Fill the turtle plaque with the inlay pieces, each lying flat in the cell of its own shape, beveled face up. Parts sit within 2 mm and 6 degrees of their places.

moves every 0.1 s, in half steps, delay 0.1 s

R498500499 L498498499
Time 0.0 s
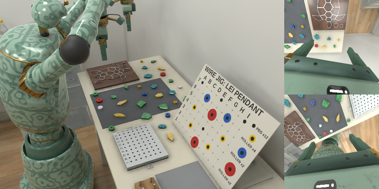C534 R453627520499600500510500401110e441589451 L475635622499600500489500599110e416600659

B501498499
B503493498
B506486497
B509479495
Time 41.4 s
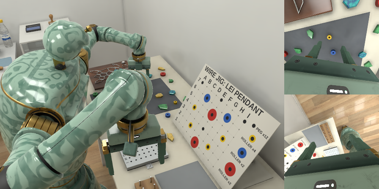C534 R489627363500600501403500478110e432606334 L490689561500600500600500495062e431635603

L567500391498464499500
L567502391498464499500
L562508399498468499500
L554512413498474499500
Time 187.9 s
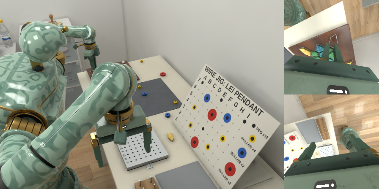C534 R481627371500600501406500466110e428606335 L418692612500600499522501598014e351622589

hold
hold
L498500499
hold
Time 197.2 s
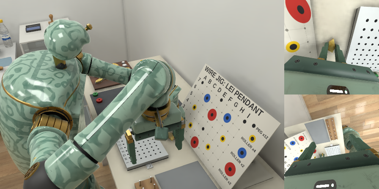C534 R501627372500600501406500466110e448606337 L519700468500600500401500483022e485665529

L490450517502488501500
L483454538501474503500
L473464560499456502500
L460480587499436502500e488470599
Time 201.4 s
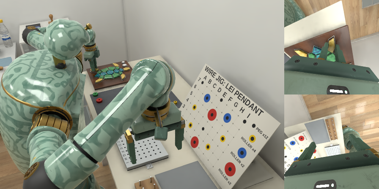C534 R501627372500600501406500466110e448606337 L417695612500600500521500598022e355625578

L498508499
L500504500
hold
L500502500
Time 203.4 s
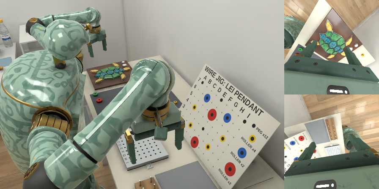C534 R501627372500600501406500466110e448606337 L430666609500600500570500571090e362615582

L550496489500564500500e539524536
L533498491500540500500e526518524
L516498495501522498500
L505500498
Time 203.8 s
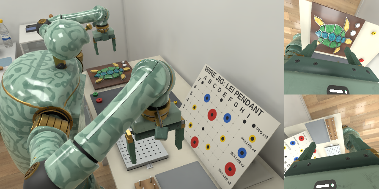C534 R501627372500600501406500466110e448606337 L440665607500600500593500537090e370619590

hold
hold
hold
hold
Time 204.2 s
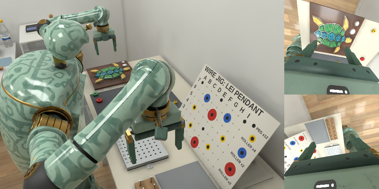C534 R501627372500600501406500466110e448606337 L440665607500600500594500535090e370620590

hold
hold
hold
hold
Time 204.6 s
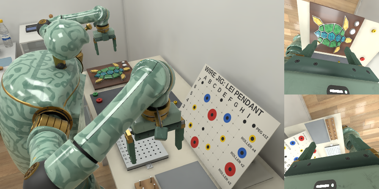C534 R501627372500600501406500466110e448606337 L440665607500600500594500535090e370620590

done
